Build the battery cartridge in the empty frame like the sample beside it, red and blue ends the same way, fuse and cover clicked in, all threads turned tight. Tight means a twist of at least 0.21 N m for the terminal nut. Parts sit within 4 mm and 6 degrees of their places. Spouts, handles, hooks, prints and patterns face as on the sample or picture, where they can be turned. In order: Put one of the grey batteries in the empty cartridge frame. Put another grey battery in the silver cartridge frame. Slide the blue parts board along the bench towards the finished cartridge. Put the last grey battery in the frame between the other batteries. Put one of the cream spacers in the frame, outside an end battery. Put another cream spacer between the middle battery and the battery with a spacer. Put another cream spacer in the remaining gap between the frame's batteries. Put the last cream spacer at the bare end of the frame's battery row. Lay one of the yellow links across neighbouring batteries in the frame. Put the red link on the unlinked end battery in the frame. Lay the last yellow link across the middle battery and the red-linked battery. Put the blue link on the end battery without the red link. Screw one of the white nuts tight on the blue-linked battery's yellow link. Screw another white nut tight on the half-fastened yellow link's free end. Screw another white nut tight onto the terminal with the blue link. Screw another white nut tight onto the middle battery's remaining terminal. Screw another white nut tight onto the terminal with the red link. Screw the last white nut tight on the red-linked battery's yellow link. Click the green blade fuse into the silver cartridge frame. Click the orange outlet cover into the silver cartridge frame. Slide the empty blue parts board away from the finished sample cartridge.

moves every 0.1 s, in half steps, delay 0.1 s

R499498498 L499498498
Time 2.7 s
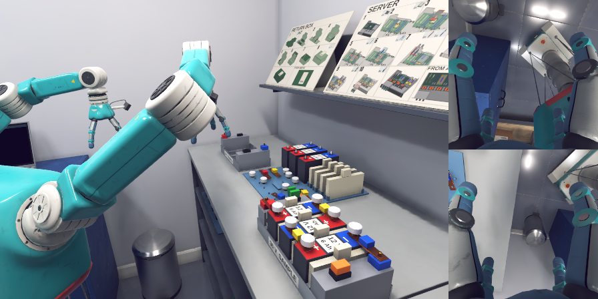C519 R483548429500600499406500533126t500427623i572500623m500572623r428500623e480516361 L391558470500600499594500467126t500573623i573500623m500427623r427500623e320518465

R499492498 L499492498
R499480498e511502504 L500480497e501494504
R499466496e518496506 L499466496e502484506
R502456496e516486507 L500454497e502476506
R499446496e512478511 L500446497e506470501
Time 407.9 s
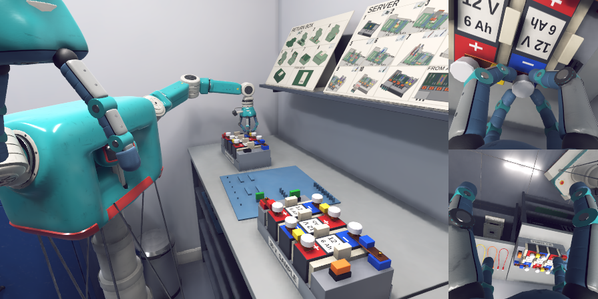C519 R461516301499600500528500596126t500427623i572500623m500572623r428500623e398496292 L528587579500600500401500517027t500518622i520500622m500478623r478500623e458524563

Lt500497501r504500500
Lt500495500i495500500m500500499r500500499
Li495500500m500499499r499500499
Lt500499499i495500500
Lt500494496i492500496m500511496r510500496
Lt500484491i479500487m500524488r525500488
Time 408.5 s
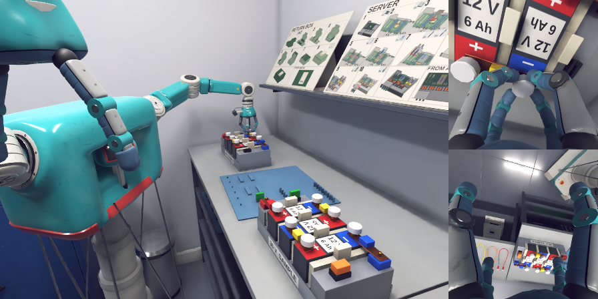C519 R461516301499600500528500596126t500427623i572500623m500572623r428500623e398496292 L528587579500600500401500517024t500516624i515500624m500478623r478500623e458524563

L498498501500508500500t500479488i474500481m500530483r531500482
L498498501500546500500m500528484r529500483
L498498501500586500500t500482489i475500483
L500498500500606500500t500482489
L500498500500612500500
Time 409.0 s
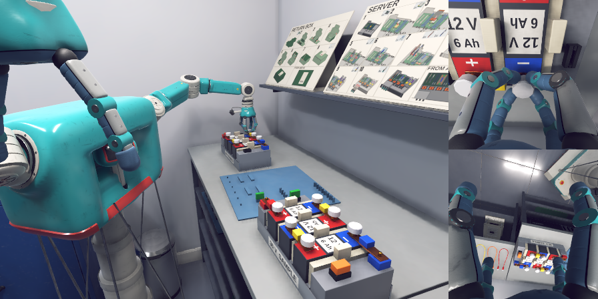C519 R461516301499600500528500596126t500427623i572500623m500572623r428500623e398496292 L528587579500600500417500556019t500514622i514500622m500481622r481500623e458524563

L502498499500612500500t500480488i474500482m499529483r530500482
L502498496498612501500t500478485i471500478m499532479r533500478
L501498494498612501500t500476484i468500475m499535476r536500475
L501498494498612501500t500475482i467500473m499536474r537500473e500494497
L499498493498612501500m499536474
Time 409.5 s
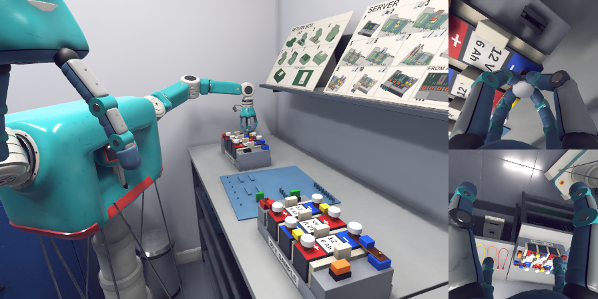C519 R461516302499600500528500596126t500427623i572500623m500572623r428500623e398496292 L528587580500600501504499600019t500514623i513500622m500481622r481500623e458525563

L498498491498612501500m499535474
L497498490498612501500
L497496490498614501500
L494496489498614501500
L492498491498612501500
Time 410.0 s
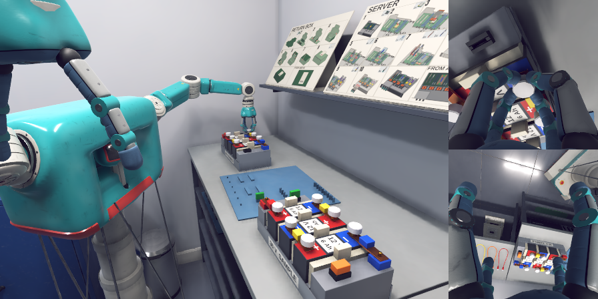C519 R462516302499600500528500596126t500427623i572500623m500572623r428500623e398496292 L529587581500600501588499548019t500514623i513500622m500482622r481500622e459524563

L491498489500612503500m499535474
L490496490500612503500m499535474
L488496492500612503500m499535474
L487496493500612503500i467501473m499535474r536501474
L488496494500612503500i467501473m498535474r536501474
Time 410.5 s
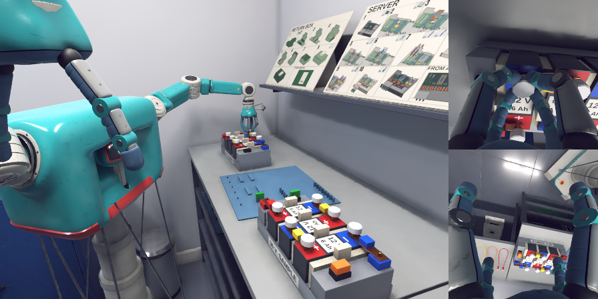C519 R462516302498600500528500596126t500427623i572500623m500572623r428500623e398496292 L529587580501600501587499451019t500514623i514500622m500481622r481500622e458525563

L486496496500612503500i467501473m498535474r536501474
L486496499500612503500i467501473m498536474r536501474
L486496499500612503500i467501473m498536474r536501474
L487496500500612503500i467501473m498536474r536501474
L488496502501612502500i467501473m498536473r536501474
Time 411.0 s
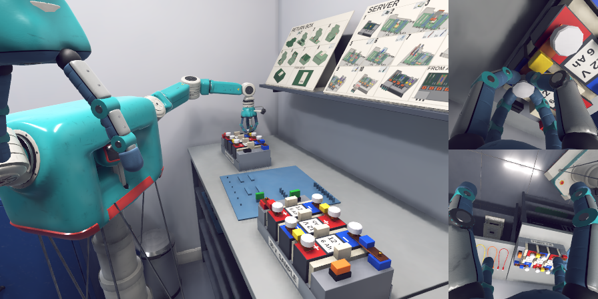C519 R462516301499600500528500596126t500427623i572500623m500572623r428500623e398496292 L529587579501600500503500400019t500513622i514500622m500481622r481500622e458525564

L488496502501610502500i467501473m498536473r536501474
L490496503501610502500t499476483i467501473m498536473r536501474
L491496505501610502500t499476483i467501473m498536473r536501474
L491496505501604502500t499476483i467501473m498536473r536501474
L494496505500566500500t499476483i467501473m498536473r536501473
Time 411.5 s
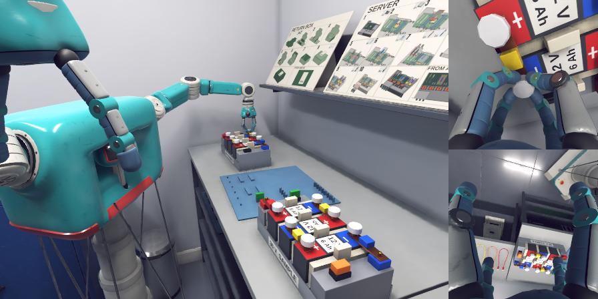C519 R461516301499600500528500596126t500427623i572500623m500572623r428500623e398496292 L528587579500600500417500445019t500513622i513500622m500481622r481500623e458526564

L495496504500524500500t499476483i467501473m498536473r536501473
Lt499476483i467501473m498536473r536501473
Lt499476483i467501473m498536473r536501473
Lt499481488i473501481m498529481r529501482
Lt500493497i490500495m499511496r511500496
Lt500501500i501500500m500499500r499500500
Lt500502500i502500500m500498500r498500500
L495498504500490500500t500503500i503500500m500497500r497500500
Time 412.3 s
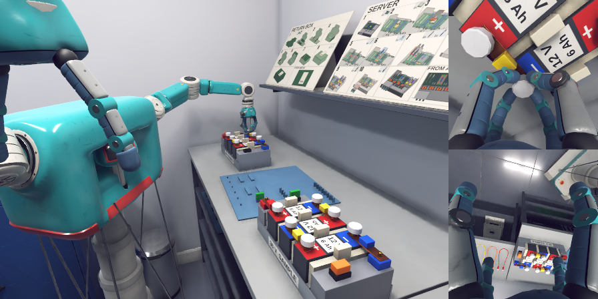C519 R461516301499600500528500596126t500427623i572500623m500572623r428500623e398496292 L528587579500600500407500463022t500515623i515500623m500479623r479500623e458526564

L497498503500452500500t500504499i503500499m500497499r497500499
L498498501500412500500t500507500i507500500m500496500r497500500
L498498501500392500500i507500500m500496500r499500500
L498498501500388500500i507500500m500499500
L500498500500388500500m500502500
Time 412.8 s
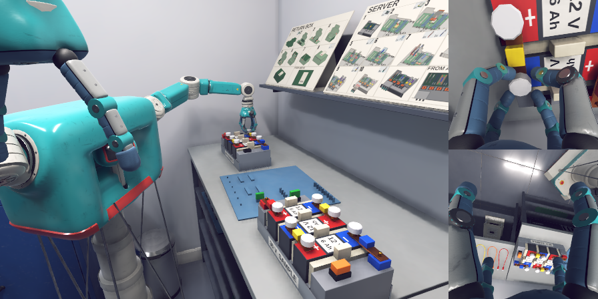C519 R461516301499600500528500596126t500427623i572500623m500572623r428500623e398496292 L528587579500600500448500415034t500522623i522500623m500474623r476500623e458525564

L500498500500386500500i501500500
L500498500500386500500i499500500
L503496500500386497500
L513498503502386496500i495500499e503494497
L521498506502382496500i488500498e503492495
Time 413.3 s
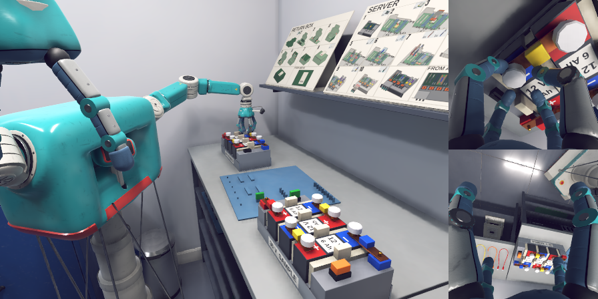C519 R460516301499600500528500596126t500427623i572500623m500572623r428500623e398496292 L525587578497600500545501411033t500523623i535500625m500477623r477500623e457525564

L526500513503380495500t500503501i482500497e509504498
L506504501500390500500t500501501i494500499e503506500
L493494498502430499500i499500500
hold
L501498502500496500500i501500501
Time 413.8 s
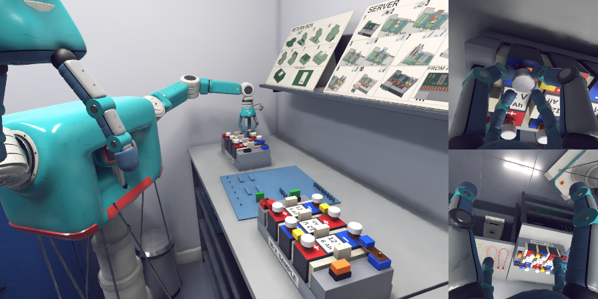C519 R461516301499600500528500596126t500427623i572500623m500572623r428500623e398496292 L528587579500600500597500474033t500523623i522500623m500477623r477500623e458525563

hold
Li501500500
hold
hold
Lt500494500i495500500m500504500r504500500
